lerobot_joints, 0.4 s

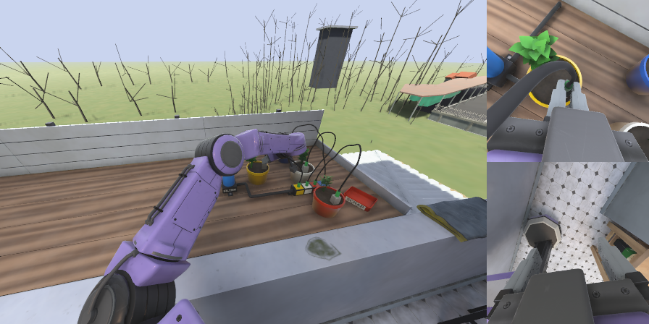R joints 159 -17 -58 79 72 -127 -4, 407 -423 374, 0 0 -100, 0 -100 0, 94. L joints 123 15 22 56 80 86 -107, 688 416 130, 20 67 -71, 96 -28 0, 12. Torso joints 732. Base. Head 41 33. Camera 117 59 549, 63 56 -54, 66 -75 0
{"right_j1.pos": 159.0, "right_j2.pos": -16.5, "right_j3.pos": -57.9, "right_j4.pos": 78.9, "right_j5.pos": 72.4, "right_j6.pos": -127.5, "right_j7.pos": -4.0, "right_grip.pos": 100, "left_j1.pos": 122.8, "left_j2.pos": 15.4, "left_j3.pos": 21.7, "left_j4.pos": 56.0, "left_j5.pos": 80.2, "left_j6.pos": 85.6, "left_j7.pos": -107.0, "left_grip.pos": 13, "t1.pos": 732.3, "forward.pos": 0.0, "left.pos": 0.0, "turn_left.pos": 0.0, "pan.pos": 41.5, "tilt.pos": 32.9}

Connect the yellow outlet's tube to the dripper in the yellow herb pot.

{"right_j1.pos": 159.0, "right_j2.pos": -16.6, "right_j3.pos": -57.9, "right_j4.pos": 79.0, "right_j5.pos": 72.4, "right_j6.pos": -127.3, "right_j7.pos": -4.1, "right_grip.pos": 100, "left_j1.pos": 123.0, "left_j2.pos": 15.1, "left_j3.pos": 21.8, "left_j4.pos": 56.2, "left_j5.pos": 80.2, "left_j6.pos": 85.9, "left_j7.pos": -106.8, "left_grip.pos": 26, "t1.pos": 732.5, "forward.pos": 0.0, "left.pos": 0.0, "turn_left.pos": 0.0, "pan.pos": 41.3, "tilt.pos": 32.9}
